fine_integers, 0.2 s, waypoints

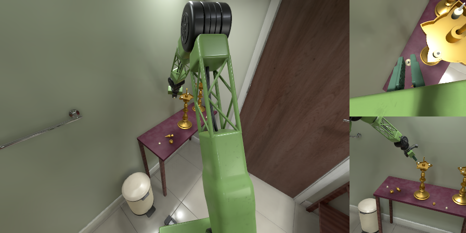R 977 41 1026, 60 -4 -80, -16 -98 -8, 15. Base. Head -9 35. Camera 27 181 1504, 81 -12 -58, -15 -99 0
97662,4074,102558,-29469,2737,-9891,1473,0,0,0,-1498,6191

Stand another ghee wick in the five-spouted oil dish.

99920,747,104841,-29880,4002,-10140,1347,-5,-1,0,-1479,6198
